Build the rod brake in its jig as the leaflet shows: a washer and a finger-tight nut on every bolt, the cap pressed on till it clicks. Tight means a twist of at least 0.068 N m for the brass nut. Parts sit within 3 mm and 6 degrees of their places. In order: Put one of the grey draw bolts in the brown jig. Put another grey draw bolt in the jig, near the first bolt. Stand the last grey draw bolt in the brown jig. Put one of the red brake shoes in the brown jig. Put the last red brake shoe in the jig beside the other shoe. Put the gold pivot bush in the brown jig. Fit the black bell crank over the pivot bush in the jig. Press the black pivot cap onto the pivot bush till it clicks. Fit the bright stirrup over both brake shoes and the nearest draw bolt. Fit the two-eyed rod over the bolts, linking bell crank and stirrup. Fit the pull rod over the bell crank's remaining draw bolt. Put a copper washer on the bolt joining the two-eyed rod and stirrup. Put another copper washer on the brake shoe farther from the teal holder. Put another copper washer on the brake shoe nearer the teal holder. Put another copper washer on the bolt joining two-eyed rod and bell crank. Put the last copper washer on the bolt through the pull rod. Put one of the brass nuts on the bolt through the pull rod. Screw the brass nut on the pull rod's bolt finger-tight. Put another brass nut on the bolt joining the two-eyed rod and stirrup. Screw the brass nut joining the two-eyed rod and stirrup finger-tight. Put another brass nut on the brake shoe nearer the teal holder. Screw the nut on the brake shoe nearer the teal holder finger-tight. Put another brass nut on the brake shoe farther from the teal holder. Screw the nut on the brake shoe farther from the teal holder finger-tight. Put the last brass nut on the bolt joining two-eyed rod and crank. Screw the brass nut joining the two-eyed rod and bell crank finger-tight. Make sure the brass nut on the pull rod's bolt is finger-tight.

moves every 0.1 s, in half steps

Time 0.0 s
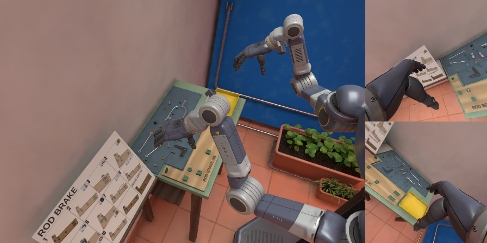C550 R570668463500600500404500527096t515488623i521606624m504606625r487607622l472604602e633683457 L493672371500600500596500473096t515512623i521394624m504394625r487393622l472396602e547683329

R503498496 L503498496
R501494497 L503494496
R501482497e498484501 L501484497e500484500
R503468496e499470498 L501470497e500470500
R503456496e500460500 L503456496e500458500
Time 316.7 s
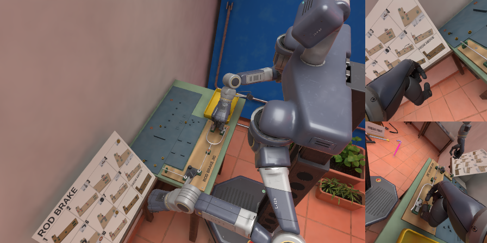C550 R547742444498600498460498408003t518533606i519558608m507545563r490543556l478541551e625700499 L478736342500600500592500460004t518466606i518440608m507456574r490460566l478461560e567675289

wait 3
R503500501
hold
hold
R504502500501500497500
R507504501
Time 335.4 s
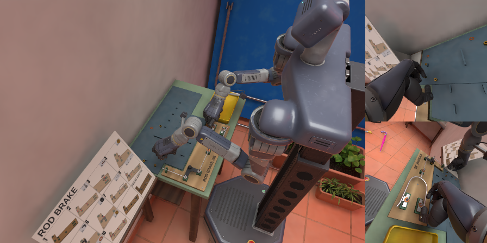C550 R537740449499600500445499417013t518527607i518567608m507543574r490540566l478539559e621703497 L478738403499600500600501505013t518472606i517434608m507456574r490460566l478461560e570718372

L458504594500474500500e485456637
L446502617499470503500e469440642
L446502621499470503500e456434621
L448502616499470503500e444430598
L451504608502472504500
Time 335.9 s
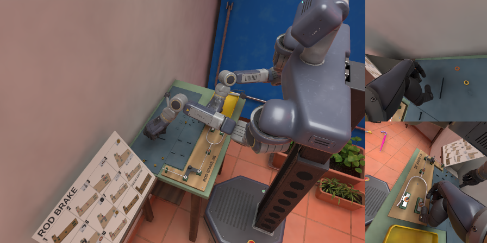C550 R537740449499600499445499417013t518527607i518567608m507543574r490540566l478539559e621703497 L464740432500600498595501531013t518472606i517434608m507456574r490460566l478461560e560702406

L456506595502476504500
L466510578501480502500
L479516553501488502500
L490520528501494502500
L498514512
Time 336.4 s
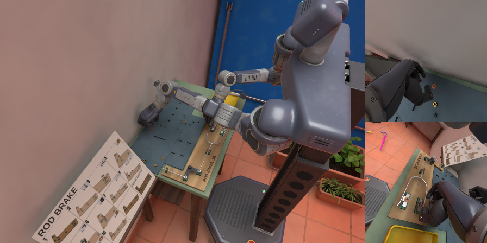C550 R537740449499600499445499417013t518527607i518567608m507543574r490540566l478539559e621703497 L456743451498600498589502545013t518472606i517434608m507456574r490460566l478461560e544689415

hold
hold
hold
hold
L501500497
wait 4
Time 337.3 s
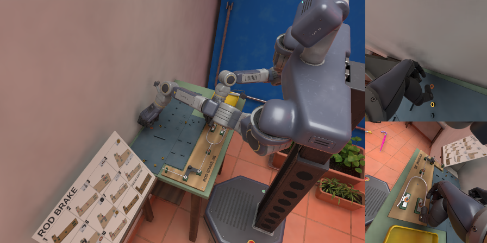C550 R537740449499600499445499417013t518527607i518567608m507543574r490540566l478539559e621703497 L456744451498600499589502545013t518472606i517434608m507456574r490460566l478461560e543689415

hold
hold
L500498496
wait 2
L505514496
L508528494502502499500
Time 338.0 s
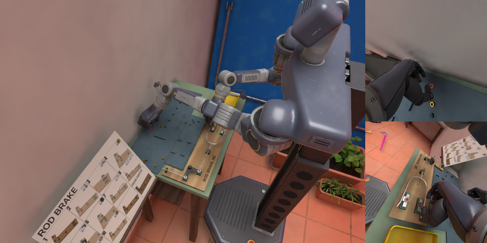C550 R537740449499600499445499417013t518527607i518567608m507543574r490540566l478539559e621703497 L456747451498600499589502545013t518472606i517434608m507456574r490460566l478461560e543689415

L508534492
L505532496
L503528497
L503518497
L501508497
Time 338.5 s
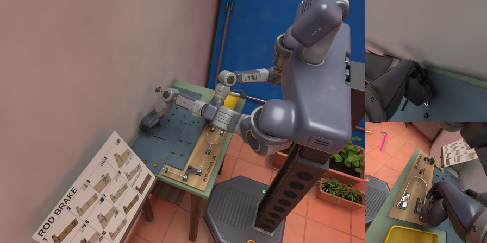C550 R537740449499600499445499417013t518527607i518567608m507543574r490540566l478539559e621703497 L457753451498600499590502544013t518473606i518434607m507456574r490460566l478461560e543692413

hold
hold
Lt500496501i500504501
hold
Lt500496500i500505500
Lt500497500i500505500
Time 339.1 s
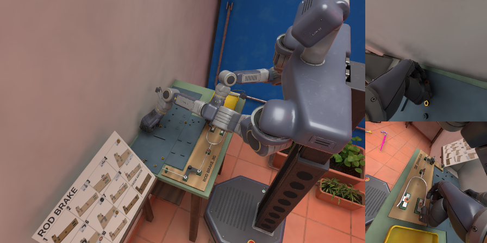C550 R537740449499600499445499417013t518527607i518567608m507543574r490540566l478539559e621703497 L457753451498600499590502544008t517469606i518437608m507456574r490460566l478461560e543691413

Li500505500
Lt500498500i500504500
Lt500498500i500504500
Lt500499500i500500501
Lt500499499i500502499m500500499r500500499l501500499
L503502497t501497498i501504498m500500497r500500497l501500497
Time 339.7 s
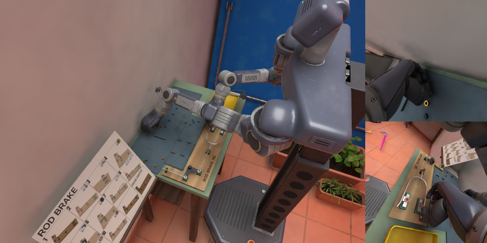C550 R537740449499600499445499417013t518527607i518567608m507543574r490540566l478539559e621703497 L456753451498600499590502544003t517467606i518442608m507456574r490460566l478461559e543692413

L503494497
L505484496t501496498i501505498m500500497r500500497
L505466496t500496498m500500497r500500497l501499497
L509450490500502500500t500497498m500500497e525498509
L525444472500510500500t499498499i500503499m500500497r500500497e552514499
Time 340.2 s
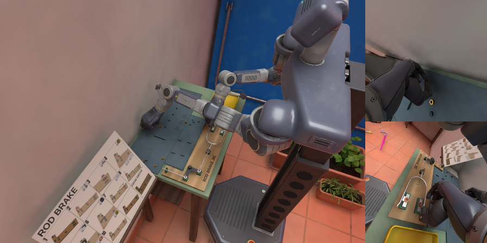C550 R537740449499600499445499417013t518527607i518567608m507543574r490540566l478539559e621703497 L457747450499600499590502544003t518467606i519442608m507456569r490460561l479460555e546692414

L542448451500520500500t499499499m500500497r500499498l500499499e572536480
L556470432500532500500e582556454
L566492420500542500500t500498499i501504498
L572500410500546500500r499499500
L577500406500550500500t500497499i501505498r499499499l500500499
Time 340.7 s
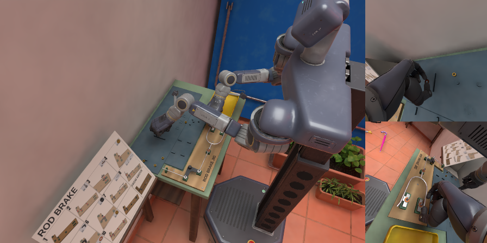C550 R537740449499600499445499417013t518527607i518567608m507543574r490540566l478539559e621703497 L473740432498600500599502513002t518467606i519443608m507456566r490459559l479460554e568708397

L564498420500542500500t501496498m500500499
L544498444499530498500i501505498m500499498r500499498l500499498
L535502459499522498500r500499498
L534504462501520497500t500495498m500499498e485520400
L533500460501520497500m500500498r500499498
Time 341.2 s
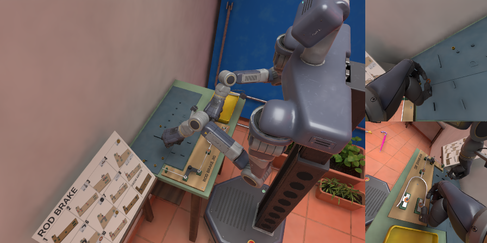C550 R537740449499600499445499417013t518527607i518567608m507543574r490540566l478539559e621703497 L486740416497600501599503483003t518466606i519443608m507455564r490458557l478458552e569719365

L532496458500522500500e428500348
L533498455500522500500e425480345
L537504454499522498500e454466372
L539504455501522497500e484464398
L543502449501526497500e508458403
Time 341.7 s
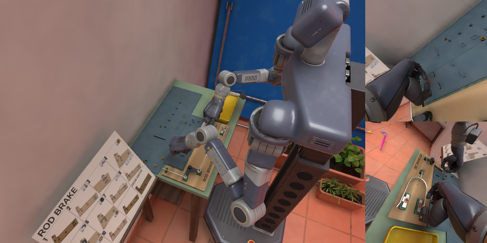C550 R537740449499600500445499417013t518527607i518567608m507543574r490540566l478539559e621703497 L494740406497600501593503464003t518466607i519443608m507455563r490457556l478458551e555713328

L558502432499536498500e538436386
L569502418499542498500e563414377
L567504423499540498500e555402389
L555504440501530497500e532404412
L535506461501518497500
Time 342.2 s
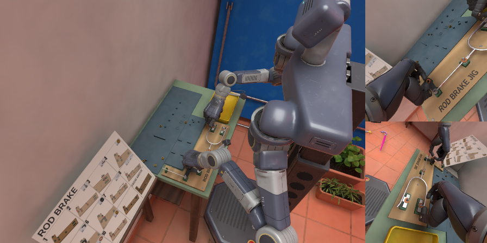C550 R537740448499600500445499417013t518527607i518567608m507543574r490540566l478539559e621703497 L511740387498600502575502434003t518466607i519443608m507455563r490457556l478458551e567691298

L519508479500508500500
L509504490
hold
hold
hold
hold
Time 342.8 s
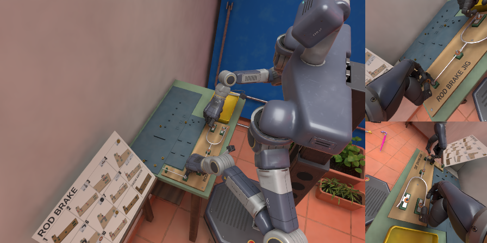C550 R537740449499600500445499417013t518527607i518567608m507543574r490540566l478539559e621703497 L514741384498600502573502431003t518466607i519443608m507455563r490457556l478458551e569685295

hold
hold
hold
L503500501
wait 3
L503502501504502498500
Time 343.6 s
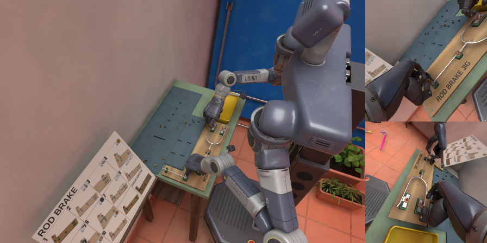C550 R537740449499600500445499417013t518527607i518567608m507543574r490540566l478539559e621703497 L514741384499600502572502431003t518466607i519443608m507455563r490457556l478458551e569686295

L503502501509502496500
L504502498511502495500
L504504498509502496500
L502506499
L502504499502500499500
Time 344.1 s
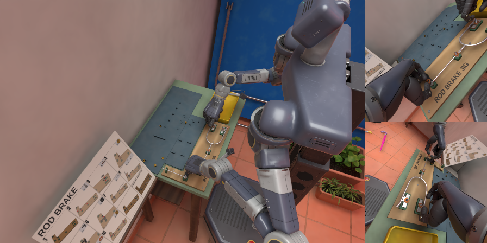C550 R537740449499600500445499417013t518527607i518567608m507543574r490540566l478539559e621703497 L514743384502600509571505430003t518466607i519443608m507455563r490457556l478458551e568682292

L502504499
L502506499
L502510499
L502512499
L503512501t501496498
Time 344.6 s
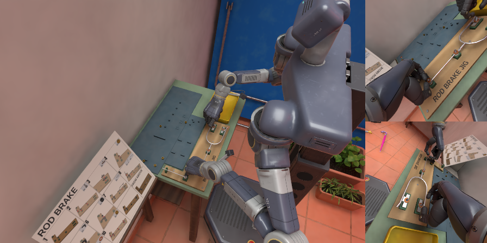C550 R537740449499600500445499417013t518527607i518567608m507543574r490540566l478539559e621703497 L514745384502600509572505430000t517464605i519445607m507455563r490457556l478458551e568682293

L503510501t501498499i500502499m500500501r500500501
L503510501m500501502r500501502l500501501
Li500502500
Lt500499500m500500502
hold
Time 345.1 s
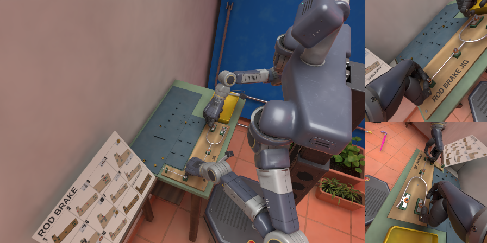C550 R537740449499600500445499417013t518527607i518567608m507543574r490540566l478539559e621703497 L514746384502600509572505430000t517463605i519447606m507456565r490458558l478459552e568683293

hold
Lm500500499
Lt501501500i500499500
Lt501503501i500498500
Lt501504501i500496500
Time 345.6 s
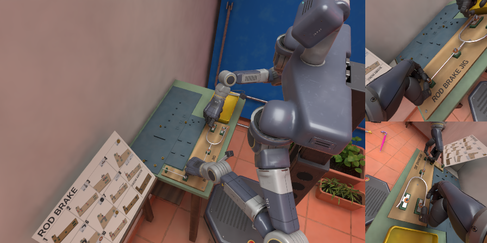C550 R537740449499600500445499417013t518527607i518567608m507543574r490540566l478539559e621703497 L514746384502600509572505430000t517464605i519446606m507456564r490458558l478459552e568683293

Lt500505501i499495500
Lt500509500i498490501m500501505r500500502l500500502
Lt500510501m500501507
Lt500505501i499493501m500501507r500501506l501501505
Lt500499501i499493502m499500505
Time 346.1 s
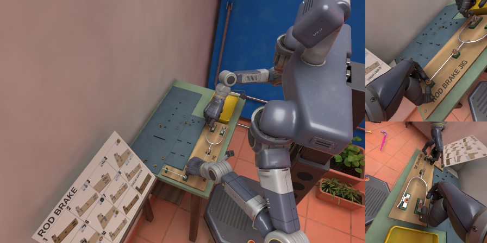C550 R537740449499600500445499417013t518527607i518567608m507543574r490540566l478539559e621703497 L515746384502600509571505430014t517475606i518437607m507457571r490459562l478460556e568683293

Li499493501r500501505l500500503
L497500499i499493502m500499502r500500502l500500502
Lr500500502
Lm500500501
L498498496i499497501
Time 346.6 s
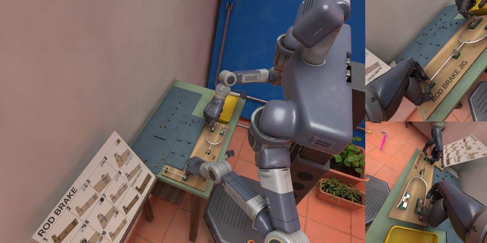C550 R537740449499600500445499417013t518527607i518567608m507543574r490540566l478539559e621703497 L515746384502600510571505430013t517473606i518432608m506456574r490459566l478460559e568683293

L498490496
L499480498
L500474500i500501500
L500474500i500503499l501501501
L502484499e506500499
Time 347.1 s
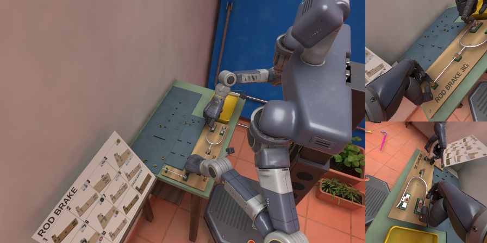C550 R537740449499600500445499417013t518527607i518567608m507543574r490540566l478539559e621703497 L514741384502600509572505430014t517473606i517431608m506457574r490459566l479461559e568681292

L502492499
Li500501500
Li500501500
L503498501
L503482501e510504502
L502468499e518506505
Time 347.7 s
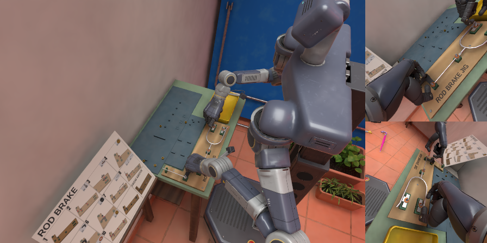C550 R537740449499600500445499417013t518527607i518567608m507543574r490540566l478539559e621703497 L514739384502600509572505430013t517472606i517433608m506457574r490459566l479461560e569682293

L502476499e513504505
Le505502502
hold
hold
Lt504499501i500498501m500500501
Lt525486503i498484509m500500514r500501504l500500501
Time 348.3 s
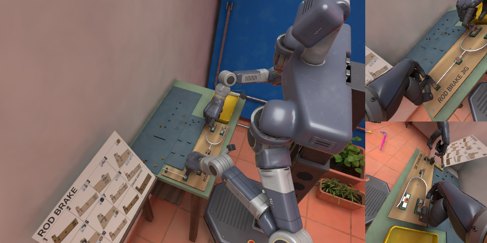C550 R537740449499600500445499417013t518527607i518567608m507543574r490540566l478539559e621703497 L514736384502600509572505430013t517472606i517433608m506457574r490459566l479461560e571683293

Lt543468495i499454507m498471546r498491534l499500513
Lt544451482i506434492m497418544r494449554l492479539
Lt523443469i509447485m499398515r493405533l483437538
Lt497450468i509469482m501422487r494405497l479422514
Lt488470480i506488490m501466482r498442476l487439490
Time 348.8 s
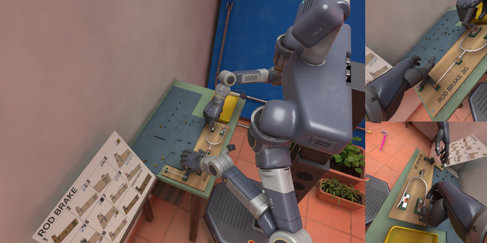C550 R537740449499600500445499417013t518527607i518567608m507543574r490540566l478539559e621703497 L514736384502600509572505430033t568409582i524363603m504360614r483375614l463407604e571683293

Lt491488492i502499499m500492494l496475487
Lt497506505i495522518m499521513r500504503l501495496
Lt496521512i491555530m499569515r502545521l502517510
Lt485536513i492581523m501597482r505589505l511559509
Lt472544504i497573507m503578455r507590466l516576480
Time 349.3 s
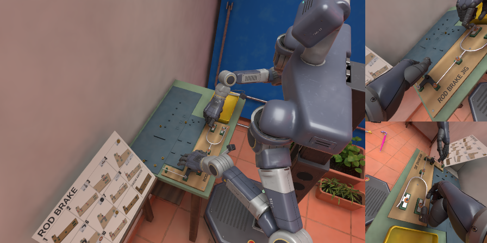C550 R537740449499600500445499417013t518527607i518567608m507543574r490540566l478539559e621703497 L514736384502600509572505430000t552416586i517408628m504420622r484403619l463404602e571683293

Lt470538498i500543497m502536454r506557450l514557459
Lt480525494l509523464
Lt491511496m500501492l504502482
Lt492505495i499497501r500500494l501500494
Lt491505496i499495502 B500504500
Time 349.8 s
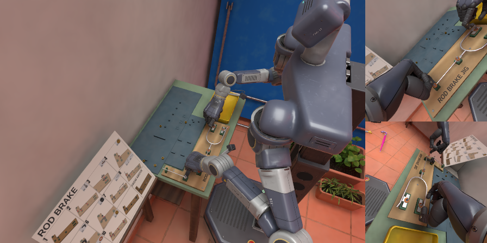C550 R537740449499600500445499417013t518527607i518567608m507543574r490540566l478539559e621703497 L514736384502600509572505430000t530450586i519460621m506456575r490460569l478462561e571683293

Lt492503494 B500516500
Lt491505496 B500530500
Lt492503494i499495502 B500539500
Lt491505496 B500537501
L500500496t492503494 B501526501
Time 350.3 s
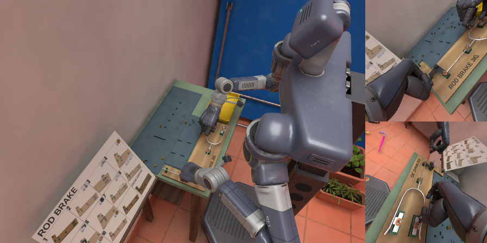C550 R532740436499600499445499417013t518527607i518567608m507543574r490540566l478539559e615703483 L509736372502600509572505430000t530451586i519461621m506456574r490460566l478461560e565682279

Lt492503496
Lt492502494
Lt492503496
Lt492502494
Lt492503496
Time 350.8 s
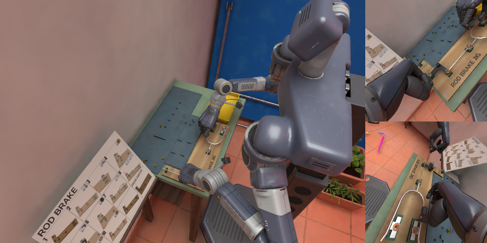C550 R530740434498600499445498417013t518527607i518567608m507543574r490540566l478539559e614703481 L508735369502600509572505430000t530451586i519461621m506456574r490460566l478461560e564683278

L497502488t492502494
Lt492503496
Lt492502494
Lt492503496
Lt492502494i499495502
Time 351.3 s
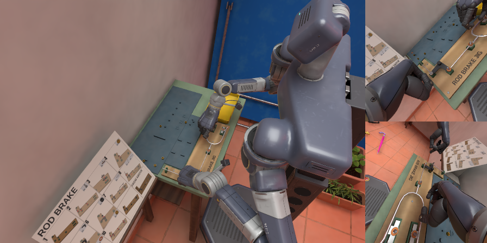C550 R530740432499600500445499416013t518527607i518567608m507543574r490540566l478539559e614703481 L507736368502600509572505430000t530451586i519461621m506456574r490460566l478461560e564683277

R497500497500502500500t500501499i500498499 L498500494t492503496
R479500492500506500500t500504498i500496498m500500499r500500499l501500499 L484500483498502501500t492502494e502498499
R455498487500512500500t500501500i500499500m500500501r500500501l501500500 L466500467t492503496e502496499
R426498480500522500500 L445500447496504502500t492502494e499496498
R403500472500528500500t500499501r500500501l500500501 L428500433492506501500t492503496e497508503
